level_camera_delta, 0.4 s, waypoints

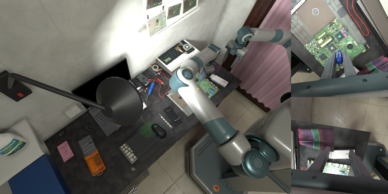R 545 983 787, 0 100 0, 64 0 -77, 61. L 347 1010 687, 0 100 0, -16 0 99, 19. Base. Camera 1131, -5 88 47, 100 5 0

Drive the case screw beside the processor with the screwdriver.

R500500500 L501500499500478500481 B500500500
